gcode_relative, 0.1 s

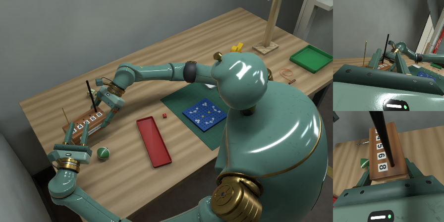R 698 -33 92, 36 70 -61, 89 -46 0, 80. L 668 106 210, 20 -94 27, -98 -21 1, 40. Base. Camera 169 616 967, 23 -64 -73, -95 -32 -2

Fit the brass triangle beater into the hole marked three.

T1 G91 G1 X4.3 Y2.1 Z-8.7 A0.0 B0.0 C-3.1 S70.0
T2 G91 G1 X-0.8 Y-0.1 Z0.8
